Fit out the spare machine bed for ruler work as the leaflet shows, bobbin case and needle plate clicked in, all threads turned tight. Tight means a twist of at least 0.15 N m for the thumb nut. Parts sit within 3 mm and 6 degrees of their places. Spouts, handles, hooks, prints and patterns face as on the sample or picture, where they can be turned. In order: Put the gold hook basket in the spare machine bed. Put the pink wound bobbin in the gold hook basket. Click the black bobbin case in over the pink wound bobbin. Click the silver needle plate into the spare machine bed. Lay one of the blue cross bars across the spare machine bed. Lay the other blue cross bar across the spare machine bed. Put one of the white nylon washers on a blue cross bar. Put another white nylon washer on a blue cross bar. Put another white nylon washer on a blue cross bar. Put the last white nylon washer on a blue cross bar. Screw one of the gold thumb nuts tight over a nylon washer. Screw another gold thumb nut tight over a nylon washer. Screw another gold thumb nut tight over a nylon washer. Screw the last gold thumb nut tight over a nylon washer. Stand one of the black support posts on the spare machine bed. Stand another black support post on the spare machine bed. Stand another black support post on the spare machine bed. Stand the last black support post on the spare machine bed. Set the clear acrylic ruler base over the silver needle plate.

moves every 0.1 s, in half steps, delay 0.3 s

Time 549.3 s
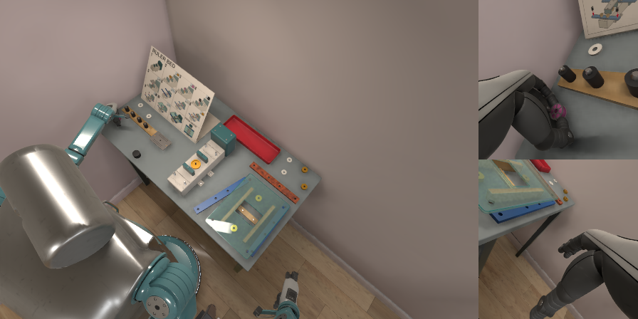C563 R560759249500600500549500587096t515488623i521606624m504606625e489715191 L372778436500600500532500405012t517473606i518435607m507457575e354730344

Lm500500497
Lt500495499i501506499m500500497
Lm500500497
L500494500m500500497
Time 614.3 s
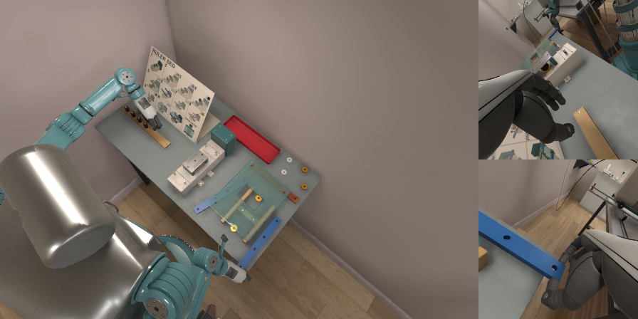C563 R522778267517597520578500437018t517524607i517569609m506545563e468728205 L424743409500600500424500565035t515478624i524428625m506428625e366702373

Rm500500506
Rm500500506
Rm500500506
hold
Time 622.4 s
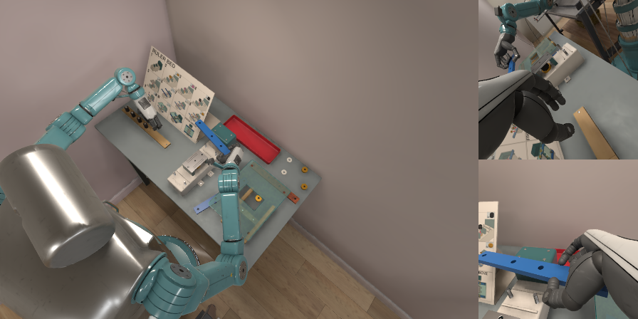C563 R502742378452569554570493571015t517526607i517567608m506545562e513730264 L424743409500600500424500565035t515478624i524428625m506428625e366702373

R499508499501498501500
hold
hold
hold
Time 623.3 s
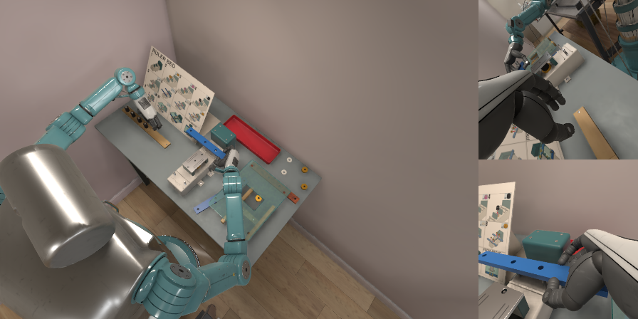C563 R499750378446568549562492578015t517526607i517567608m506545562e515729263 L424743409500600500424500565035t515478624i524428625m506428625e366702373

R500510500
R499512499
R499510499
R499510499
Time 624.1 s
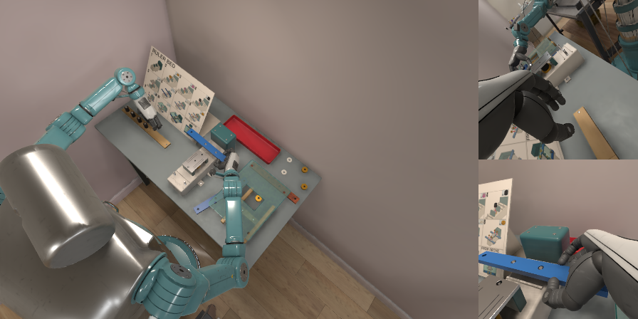C563 R499755378445565552562490578015t517526607i517567608m506545562e513731261 L424743409500600500424500565035t515478624i524428625m506428625e366702373

R500506500488502484500e495500512
R499508499486502482500
R500510500486502482500
R501508499489502488500
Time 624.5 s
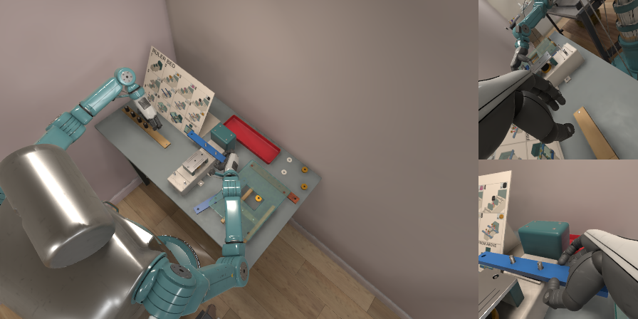C563 R500757378448569550562491578015t516526608i517567608m506545562e513730262 L424743409500600500424500565035t515478624i524428625m506428625e366702373

R501504499
R500498500501500501500
R501498499504500504500
hold
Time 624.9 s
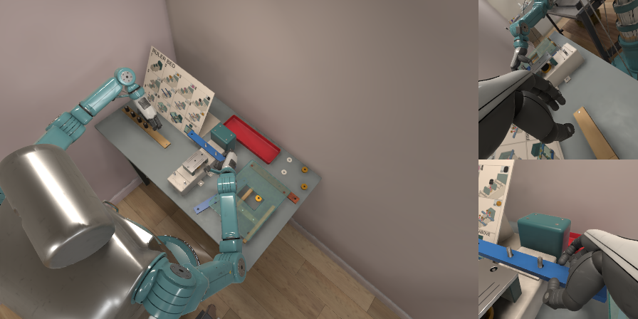C563 R500759378457578545563490577015t516526608i517567608m506545562e511731265 L424743409500600500424500565035t515478624i524428625m506428625e366702373

hold
hold
hold
R501500499t502522489i504480488
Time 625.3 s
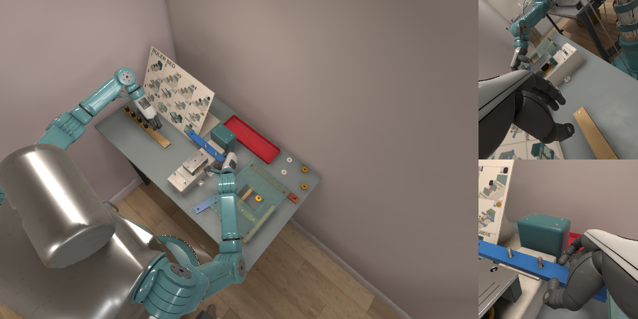C563 R500759378456577546563490577015t516525608i517567608m506545562e511731264 L424743409500600500424500565035t515478624i524428625m506428625e366702373

R501500499501498501500t501510496i502490495
Rt499500500i499500500
Rt499499500i497501501
R500500500t499498500i499502500
Rt499497500i499503500
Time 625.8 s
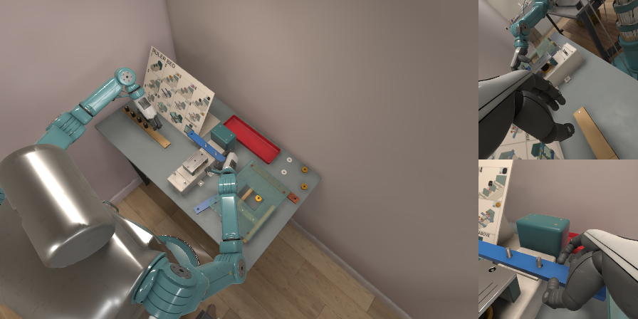C563 R500759378455577546562490578015t517525607i518567608m506545562e511731264 L424743409500600500424500565035t515478624i524428625m506428625e366702373

Rt499495501i499504500
Rt499491500i499509499m500499505
Rt498487507i498513507m500499506
Rt499486513i498517516m500500506
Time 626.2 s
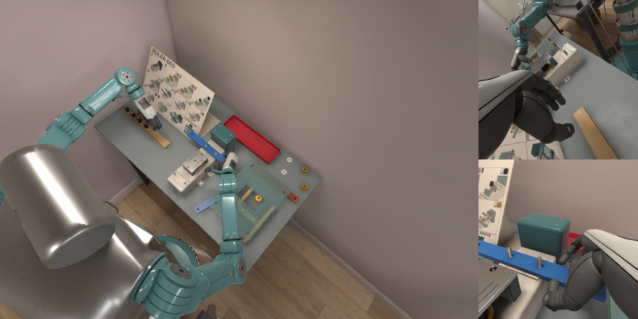C563 R500759378455577546562490578020t515522608i517570608m506545562e511731264 L424743409500600500424500565035t515478624i524428625m506428625e366702373

Rt499488515i499512516m500500506
Rt503493510m500500505
Rt503497504i501503503m500499504
Rt502500501i502504501
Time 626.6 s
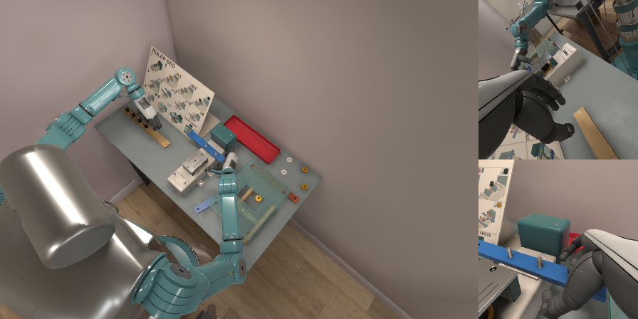C563 R500759378455577546562490578042t514508618i514587620m506544569e511731264 L424743409500600500424500565035t515478624i524428625m506428625e366702373

Rt499500500
R497490503t499500500i502505500m500500501
R497474503i501506500
R507466495497492497500
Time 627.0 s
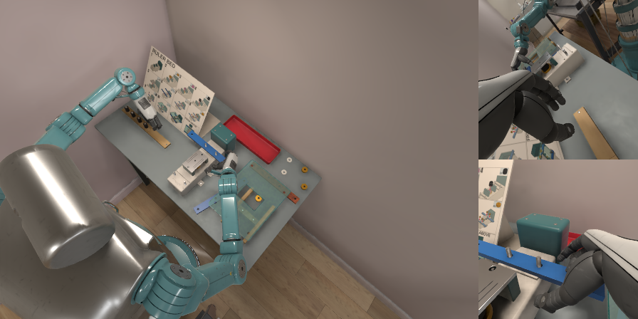C563 R500759378455577546563490577046t516504625i515587626m506543573e511731264 L424743409500600500424500565035t515478624i524428625m506428625e366702373

R519472485491484492500i500506499
R534480471488474487500
R540490458486466482500
R545496449485462478500i500498500
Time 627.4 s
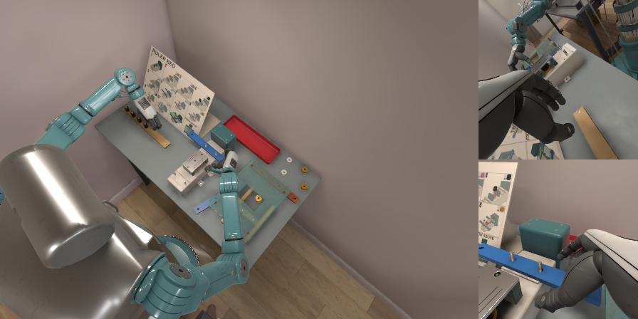C563 R501754376455579541558491581049t516504625i516592626m506543574e516728264 L424743409500600500424500565035t515478624i524428625m506428625e365702373

R548500446486462477500i499497500
R548504446487460475500
R547506448489460474500
R545506446491460474500
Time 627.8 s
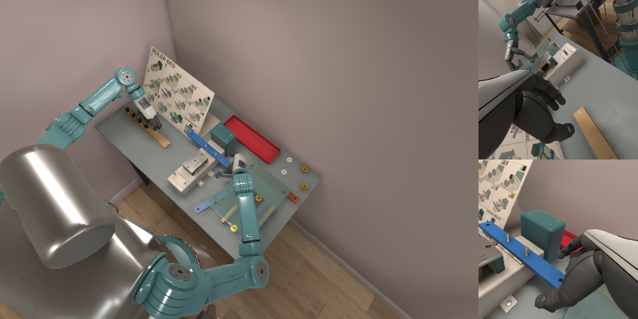C563 R511753365460589521534493594049t516504625i516592625m506543574e530717260 L424743409500600500424500565035t515478624i524428625m506428625e366702373

R545508446493460472500
R545510444494460473500
R545510446497460473500
R541510448500460473500
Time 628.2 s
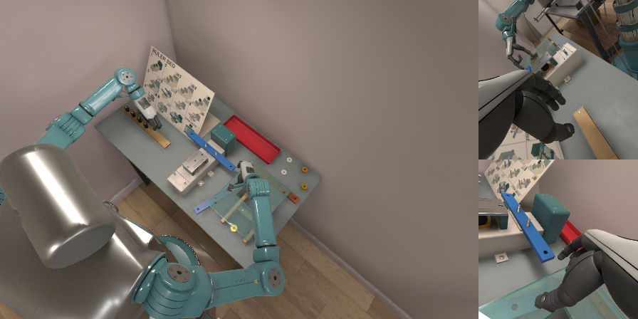C563 R520755355472596507508495600048t516504625i515591625m506543574e536711256 L424743409500600500424500565035t515478624i524428625m506428625e366702373

R537510453500464476500
R530510460500472482500
R524508470502480486500
R512504484501488490500
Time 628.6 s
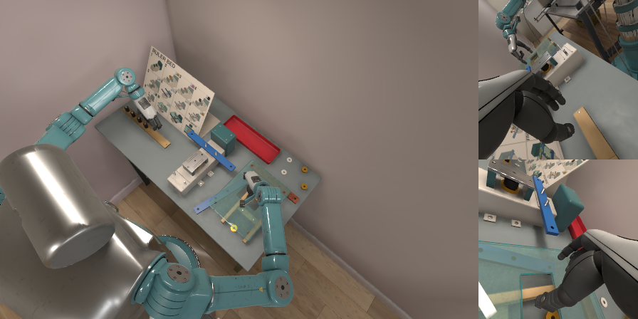C563 R529757343490600500479498598048t516504625i515591625m506543574e541704250 L424743409500600500424500565035t515478624i524428625m506428625e366702373

R505500494
R500500500500498500500
hold
hold
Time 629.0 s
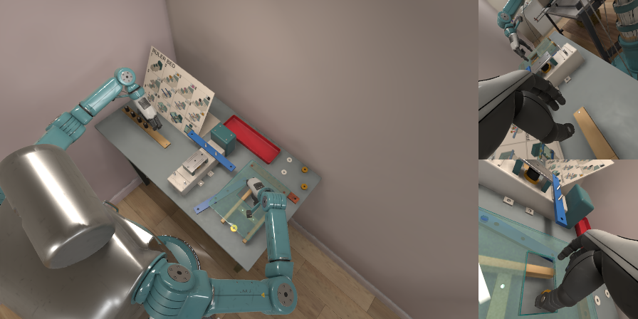C563 R534758338500600500467500594048t516504625i515591625m506543574e542702245 L424743409500600500424500565035t515478624i524428625m506428625e366702373

hold
R500504500
R499518499499502499500
R494532497499504499500
R496534499
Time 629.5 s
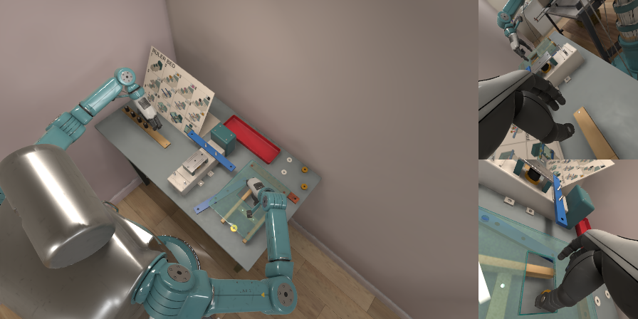C563 R534758338499600500466499594048t516504625i515591625m506543574e542702245 L424743409500600500424500565035t515478624i524428625m506428625e366702373

R499528499
R500518500
hold
hold
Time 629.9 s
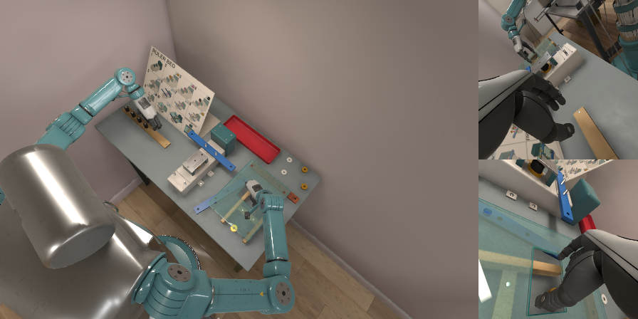C563 R533764338500600500468500595048t516504625i515591625m506543574e541704246 L424743409500600500424500565035t515478624i524428625m506428625e366702373

hold
Rt499493500i500506500
Rt499490500i500509500
Rt500491500
hold
Rt500495498i501505499
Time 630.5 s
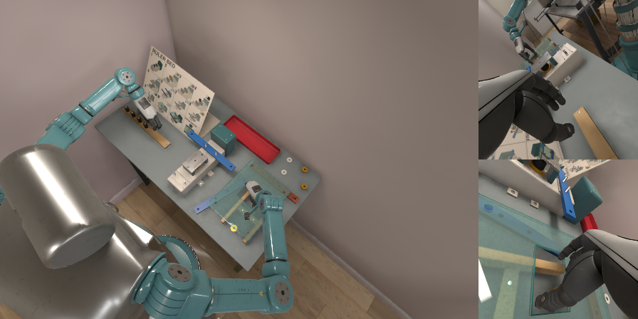C563 R533766338500600500468500595050t515502625i515592625m506543574e540705246 L424743409500600500424500565035t515478624i524428625m506428625e366702373

Rt500494498
Rt499493498i501506499
Ri501507498
R495500493500506500500t499492498
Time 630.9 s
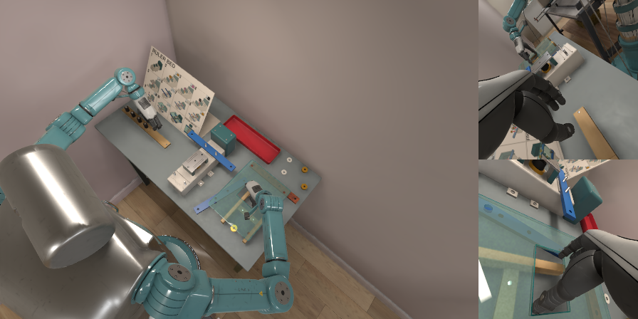C563 R533766338500600500468500595057t516497626i515596626m506543574e540705246 L424743409500600500424500565035t515478624i524428625m506428625e366702373

R492500482500514500500t498491498i500509498
R487500464500526500500t500490498i500510497
R481500446500540500500i500510497
R475500435500548500500t501489497i500511497
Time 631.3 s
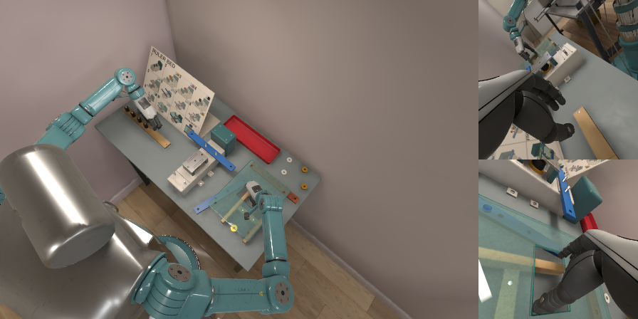C563 R533766337500600500469500595057t515497625i516596627m506543574e541705245 L424743409500600500424500565035t515478624i524428625m506428625e366702373

R472500432500552500500t502487497
R472500432499552501500t502486496i500511496
R472500432499554501500t502485496i499512496
R474500436500552500500t501490497i500509497
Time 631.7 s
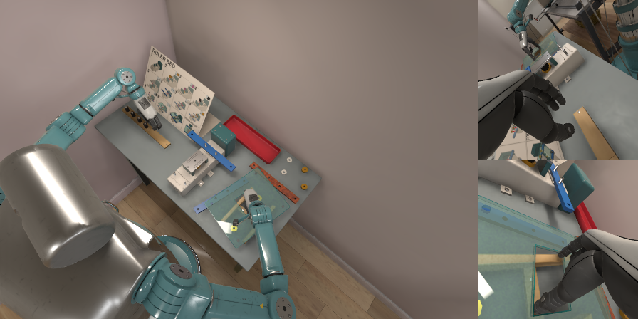C563 R529766327500600500495500600057t514498625i516597626m506543574e540702234 L424743409500600500424500565035t515478624i524428625m506428625e366702373

R477500442500548500500t500501500i499500500m500500499
R482500451500538500500t500508501i500492501m500500497
R487500464500528500500t500507501
R490500478500518500500t499493499i500505499m500500501
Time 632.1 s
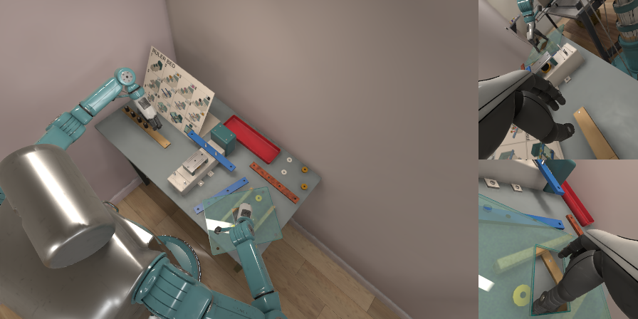C563 R523766312500600499536501593057t516497625i515597626m506543574e536702220 L424743409500600500424500565035t515478624i524428625m506428625e366702373

Rt500487497
Rt500484496
Rt500489497i500504499
Rt500489497i500505498
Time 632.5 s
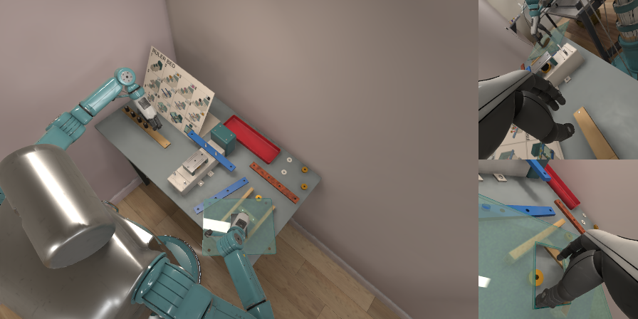C563 R520765305500600500553500585053t515501626i515595627m506543573e534703217 L424743409500600500424500565035t515478624i524428625m506428625e366702373

Rt500489497i500507498
Rt500489497
Rt500489497i500510497
R501500499499500501500t500499499i500506498
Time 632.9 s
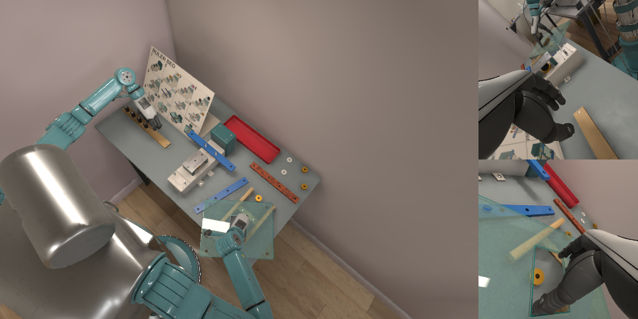C563 R520765305500600500553500585058t515496625i515595627m506543574e534703217 L424743409500600500424500565035t515478624i524428625m506428625e366702373

Rt500507499i500499498
Rt500510496i500495498
Rt500513490
Rt500514484i500492490
